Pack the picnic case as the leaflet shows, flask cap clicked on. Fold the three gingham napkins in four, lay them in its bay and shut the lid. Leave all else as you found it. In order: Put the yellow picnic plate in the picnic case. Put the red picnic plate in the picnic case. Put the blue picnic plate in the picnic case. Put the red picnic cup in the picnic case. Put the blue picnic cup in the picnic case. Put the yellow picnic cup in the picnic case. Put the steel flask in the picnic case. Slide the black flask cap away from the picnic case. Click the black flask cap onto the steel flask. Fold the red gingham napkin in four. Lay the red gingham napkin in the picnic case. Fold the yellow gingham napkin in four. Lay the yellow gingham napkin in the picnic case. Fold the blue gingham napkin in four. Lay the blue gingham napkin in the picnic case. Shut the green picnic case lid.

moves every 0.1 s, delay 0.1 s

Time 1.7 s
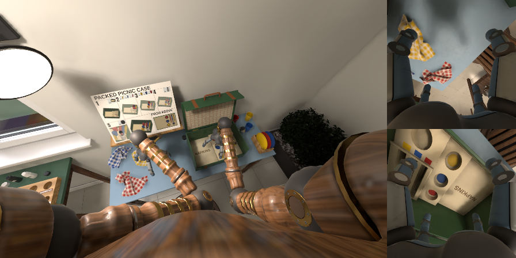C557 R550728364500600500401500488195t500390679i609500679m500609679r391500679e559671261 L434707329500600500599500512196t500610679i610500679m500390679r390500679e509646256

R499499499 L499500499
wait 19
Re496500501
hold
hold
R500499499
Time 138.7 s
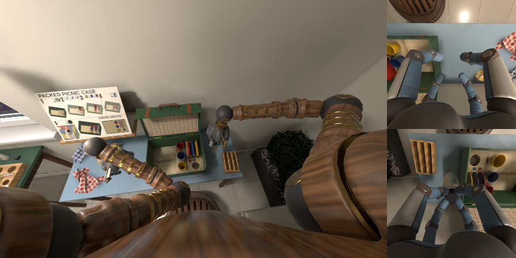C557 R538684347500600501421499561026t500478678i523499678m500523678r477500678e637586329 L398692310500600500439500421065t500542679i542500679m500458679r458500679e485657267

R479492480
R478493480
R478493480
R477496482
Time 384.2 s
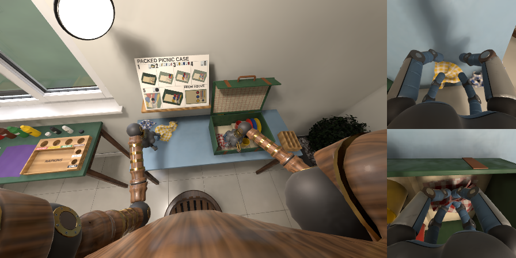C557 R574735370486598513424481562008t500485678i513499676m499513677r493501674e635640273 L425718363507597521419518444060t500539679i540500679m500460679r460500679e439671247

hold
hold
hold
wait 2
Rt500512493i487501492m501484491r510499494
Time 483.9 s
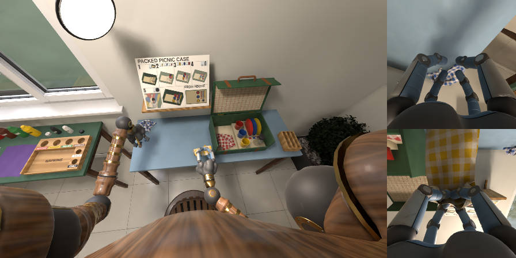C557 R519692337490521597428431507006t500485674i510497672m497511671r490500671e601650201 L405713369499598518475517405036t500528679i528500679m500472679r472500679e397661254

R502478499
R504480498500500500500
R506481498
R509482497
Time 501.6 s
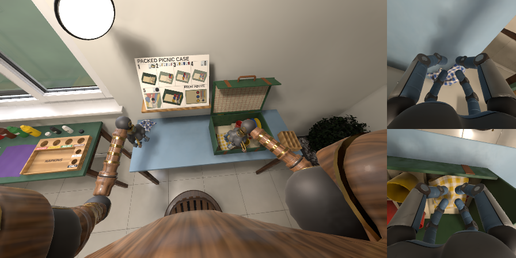C557 R575719363490599513416485553033t500474679i526500679m500526679r474500679e639637268 L405713368499598517475517405036t500528679i528500679m500472679r472500679e396661253

R495478499500499501500
R494478501
R494478502
R494479502
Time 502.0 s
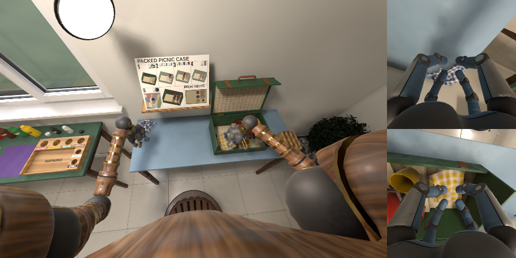C557 R573711363489599513416484552036t500472679i528500679m500528679r473500679e641635269 L404713368499598517475517405036t500528679i528500679m500472679r472500679e396661253

R496482502
R496485501500500501500
R496487501
R497490500
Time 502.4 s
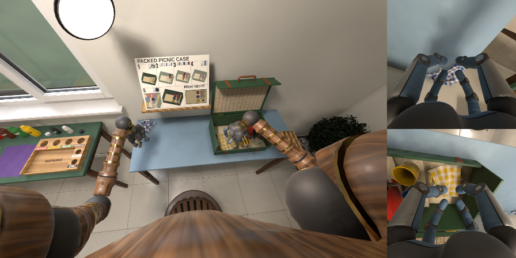C557 R571702364488599513416483552036t500472679i528500679m500528679r473500679e641634271 L404713368499598517475517405036t500528679i528500679m500472679r472500679e396661253

R498492500
R498494500
hold
hold
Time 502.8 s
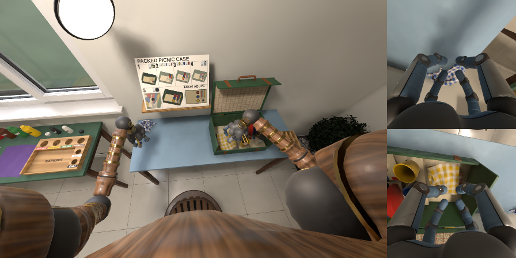C557 R570700365488599513416483552036t500472679i528500679m500528679r473500679e641634273 L404713368499598517475517405036t500528679i528500679m500472679r472500679e396661253

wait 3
R498497497 L499500500500501500500
R496494496501499501500 L498500501499502500500
R493491495502497501500 L496501502499504501500
R491490493502496501500 L494501503500505501500
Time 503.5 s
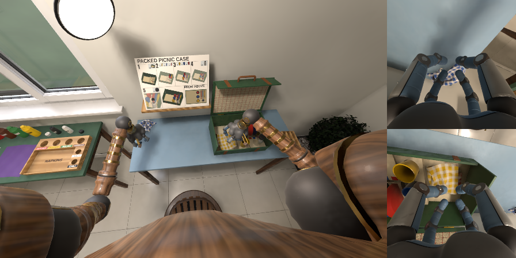C557 R570699364488598513416483552036t500472679i528500679m500528679r473500679e642634272 L404713368499599517474516405036t500528679i528500679m500472679r472500679e395660254

R487488492502496502500 L493502505500507500500
R484487491503495502500e502497500 L493503506499508500500
R480488490503493502500e497502499 L491503507499509501500
R477490489503492501500e486515495 L490503508499511501500
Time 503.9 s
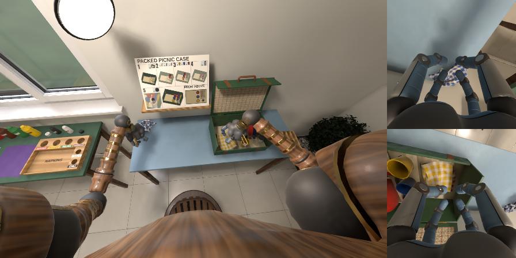C557 R565694362485598515414479546036t500472679i528500679m500528679r473500679e642633271 L402714371500599516465515407036t500528679i528500679m500472679r472500679e391658257

R474493489503491501500e485516500 L490503508499511501500
R471495490503491500500 L490503508499511501500
R470497491502490500500 L490503508499511501500
R471498491502490500500 L490503508499511501500
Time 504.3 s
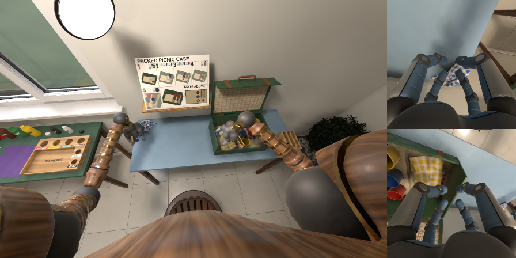C557 R553690357481597518408476532036t500472679i528500679m500528679r473500679e638638271 L398716375500599513448512415036t500528679i528500679m500472679r472500679e385653262

R471499491502490500500 L491504508499511501500
R470500490503490500500 L491503508499511501500
R471501491503490500500e481515505 L491503508499511501500
R472503492502490500500e475521501 L491503509499511501500
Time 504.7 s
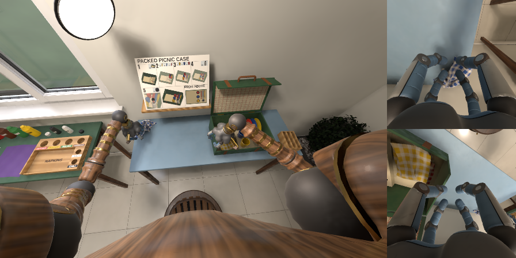C557 R539690354479596518404476516036t500472679i528500679m500528679r473500679e635639277 L393718379501599511434509425036t500528679i528500679m500472679r472500679e380648267

R471506492501490500500e471523499 L492504509499511501500
R472508492501490499500e465526495 L492505508499511501500
R472510493501490499500e462528491 L493506509499511501500
R472510493502489499500e460527490 L493506509499511501500
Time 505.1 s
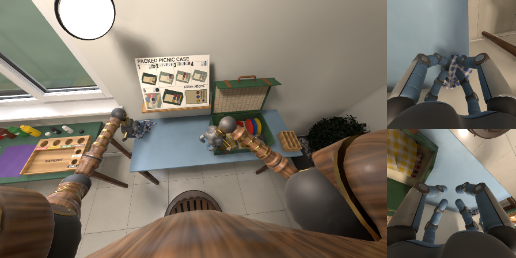C557 R527693351477596516403476500036t500472679i528500679m500528679r473500679e622650275 L390721383501600509422506437036t500528679i528500679m500472679r472500679e377644273

R472510493502489499500e460524489 L493505509499511501500
R473511493501490499500e459522489 L494505509499511501500
R473511493501490499500e458520488 L494505509499511501500
R473511493501490499500e459518488 L494505509499511501500
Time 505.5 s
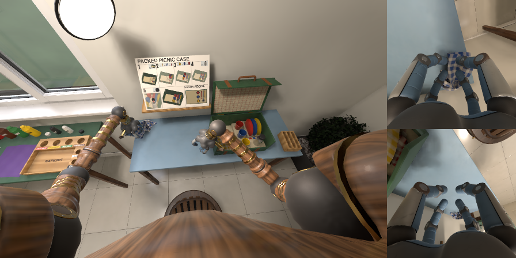C557 R516697348475596515404477486036t500472679i528500679m500528679r473500679e605660270 L387723387501600506414504450036t500528679i528500679m500472679r472500679e375639280

R476509494502491499500e463514490 L494505508499510501500
R479508495502492499500e468511491 L496504507499508501500
R483506495501494499500e471508491 L498502506499507501500
R487505496501495499500e475506492 L497501504500506501500
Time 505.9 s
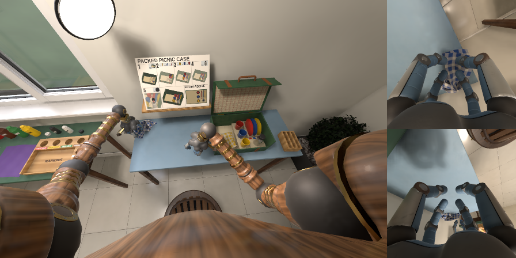C557 R503702346475596512407480470036t500472679i528500679m500528679r473500679e590667266 L384726392501600504406502466036t500528679i528500679m500472679r472500679e375635287

R490504497501496500500e482504495 L498501502500504501500
R494503497500497500500e489503499 L500501501500503501500
R497501497 L500500501
hold
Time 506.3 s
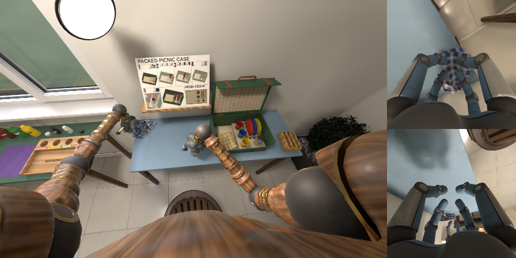C557 R498705345475596511409480463036t500472679i528500679m500528679r473500679e583668263 L383728393500600503404501473036t500528679i528500679m500472679r472500679e376633290

L501498499
hold
hold
hold
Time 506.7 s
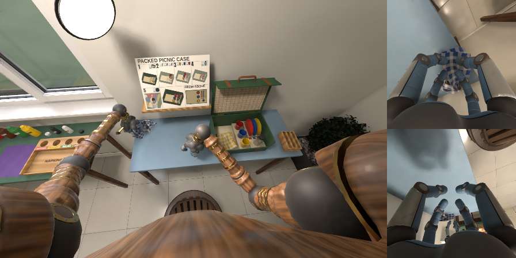C557 R497705345475596511409480463036t500472679i528500679m500528679r473500679e583669263 L383728394500600503404500473036t500528679i528500679m500472679r472500679e375633290

hold
hold
R502500500
hold
R502500499
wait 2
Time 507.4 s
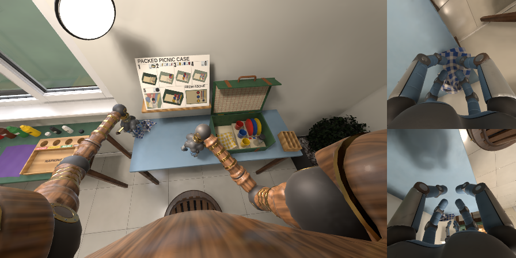C557 R498705345475596511409480463036t500472679i528500679m500528679r473500679e583668263 L383728394500600503404500473036t500528679i528500679m500472679r472500679e376633290

R501499499 L501501500
L501503500
L501506500499501500500
L501508500
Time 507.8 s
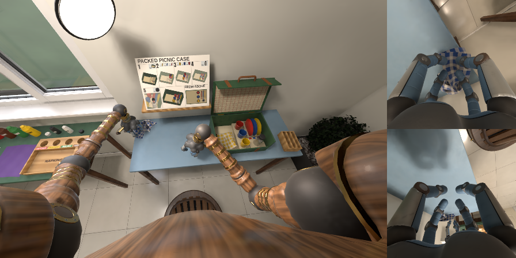C557 R498705345475596511409480463036t500472679i528500679m500528679r473500679e583668264 L383728394500600503404501473036t500528679i528500679m500472679r472500679e376633290

L501510501499501500500
L500512501499501500500
L500513501
L501513500500501500500
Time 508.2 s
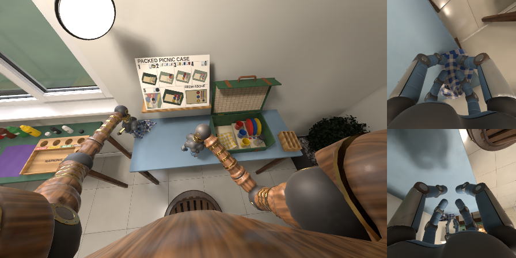C557 R498705345475596511409480463036t500472679i528500679m500528679r473500679e583668263 L383734394500600501403500474036t500528679i528500679m500472679r472500679e379633293

L501511500499501500500
L501509500
L501506500
L501504500500501500500
